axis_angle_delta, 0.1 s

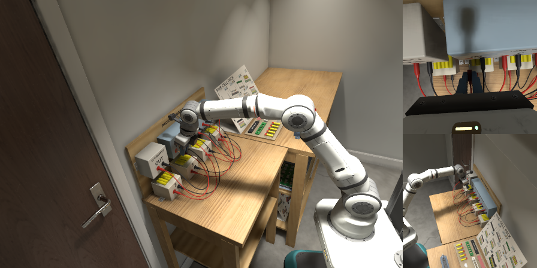R 731 -143 174, 32 -14 -94, -38 -92 1, 10. Base. Camera 454 681 821, 18 -81 -55, -98 -14 -12

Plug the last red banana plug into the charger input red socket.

position: 0.2 -0.1 0.0; gripper: 0.0
base: 0.0 0.0 0.0
